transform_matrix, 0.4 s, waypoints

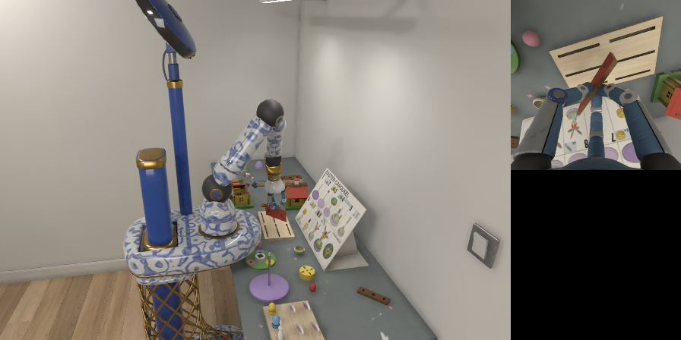R 342 212 128, 8 6 -100, 76 64 10, 2, tips 0 -12 147, 6 5 146, -6 5 146. Base. Camera -54 -1261 953, 19 90 -39, 98 -20 -1
matrix: -0.646 0.759 0.076 0.342 0.763 0.643 0.059 0.212 -0.004 0.096 -0.995 0.128; gripper: 0.002; thumb: 0.000 -0.012 0.147; index: 0.006 0.005 0.146; middle: -0.006 0.005 0.146
base: 0.000 0.000 0.000

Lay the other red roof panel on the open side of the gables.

matrix: -0.910 0.393 0.132 0.329 0.408 0.906 0.115 0.241 -0.074 0.158 -0.985 0.133; gripper: 0.000; thumb: 0.000 0.000 0.141; index: -0.006 -0.004 0.138; middle: 0.006 -0.003 0.138
